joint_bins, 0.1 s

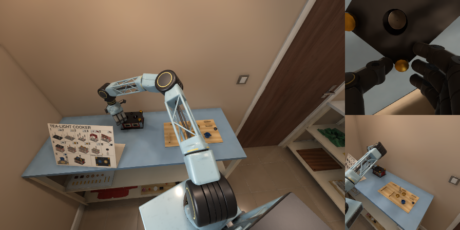R joints 15 69 61 74 -60 71 -149, 850 212 995, 0 -1 -100, -96 -29 1, 30, tips 0 -28 176, 30 25 178, 0 25 178, -30 25 178. Torso joints 604. Base. Camera 13 165 1759, 63 -33 -70, -46 -89 0

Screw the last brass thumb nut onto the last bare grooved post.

128 128 128 128 128 128 128 46 128 129 128 128 126 127 128 125 127 128 127 128 128 128 128 128
